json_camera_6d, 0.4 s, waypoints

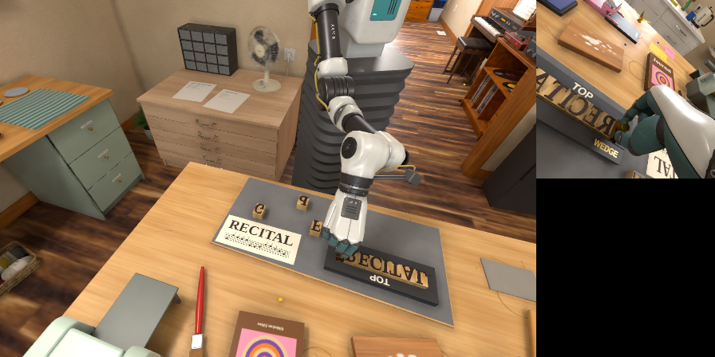R 170 157 561, -1 72 70, -31 66 -68, 3, tips 15 34 124, 16 59 125, 7 45 63, -11 43 56, -22 42 51. Base. Camera 559, 2 -71 -70
{"arm": {"position": [0.170, 0.157, 0.561], "rotation": [0.952, 0.220, -0.212, -0.306, 0.663, -0.684], "gripper": 0.003, "thumb": [0.015, 0.034, 0.124], "index": [0.016, 0.059, 0.125], "middle": [0.007, 0.045, 0.063], "ring": [-0.011, 0.043, 0.056], "little": [-0.022, 0.042, 0.051]}, "base": [0.000, 0.000, 0.000]}

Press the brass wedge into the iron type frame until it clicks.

{"arm": {"position": [0.170, 0.165, 0.568], "rotation": [0.952, 0.220, -0.212, -0.306, 0.662, -0.684], "gripper": 0.000, "thumb": [0.017, 0.052, 0.119], "index": [0.018, 0.042, 0.119], "middle": [0.007, 0.045, 0.062], "ring": [-0.011, 0.043, 0.056], "little": [-0.021, 0.041, 0.052]}, "base": [0.000, 0.000, 0.000]}
